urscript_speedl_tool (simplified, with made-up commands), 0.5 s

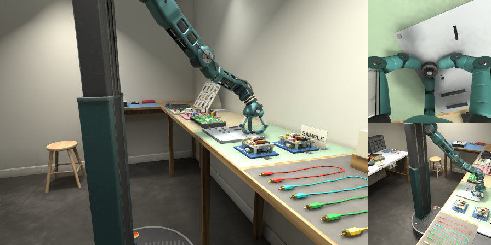R 337 278 1034, 0 100 0, -82 0 58, 33, tips 0 -25 136, 22 13 136, -22 13 137. Base. Camera 277, 0 20 98, 100 2 0

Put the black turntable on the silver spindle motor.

speedl(in_tool([0.000, 0.000, 0.000, 0.00, 0.00, 0.00]), a=5)
rq_move(239)
set_thumb([0.000, 0.012, 0.000])
set_index([-0.012, -0.009, -0.004])
set_middle([0.014, -0.007, -0.004])
set_base([0.000, 0.000, 0.000])
